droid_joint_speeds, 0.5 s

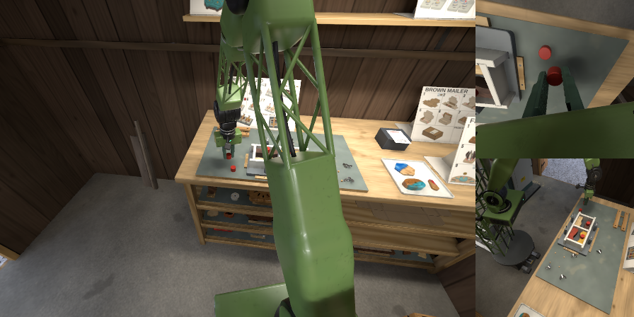R joints -10 31 121 0 27 3, 702 118 926, 1 0 -100, -13 99 0, 24. Torso joints 606. Base. Camera 23 182 1534, 73 -11 -67, -15 -99 0

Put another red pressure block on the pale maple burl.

[0.37, -0.11, 0.09, -0.02, 0.02, 0.22, 1.00, 0.000, 0.000, 0.000, 0.000]
